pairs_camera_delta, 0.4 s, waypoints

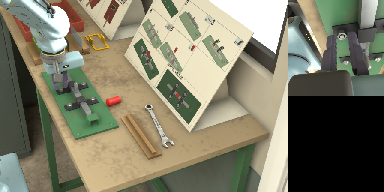R -247 -31 1223, -2 80 60, 88 -27 39, 17. Camera 1667, 2 -80 -60

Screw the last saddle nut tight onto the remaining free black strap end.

position x=+4 y=+8 z=+3 rotation rx=+0.6 ry=-20.6 rz=-15.4 grip=-17
